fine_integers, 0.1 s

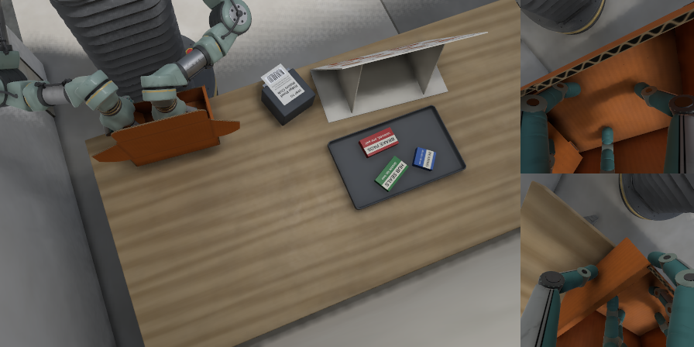R 471 -90 845, 2 4 -100, -17 99 4, 70, tips 0 -23 146, 56 35 146, -30 28 148. L 497 36 817, 1 0 -100, -1 100 0, 83, tips 0 49 146, 42 -24 145, -44 -25 146. Base. Camera 1011 73 1956, -24 12 -96, 37 93 2
47109,-8998,84479,-2583,31079,578,7020,0,-2283,14589,5584,3529,14581,-2960,2751,14843,49687,3574,81671,-88,31365,-41,8292,0,4903,14645,4237,-2363,14546,-4421,-2509,14596,0,0,0

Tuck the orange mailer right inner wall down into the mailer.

46774,-9189,82681,-2369,31353,21,6021,0,-2326,14596,4937,3375,14631,-2398,2043,14530,49451,3839,80438,-69,31475,65,8619,0,5049,14664,4456,-2545,14649,-4351,-2526,14680,-10,2,0
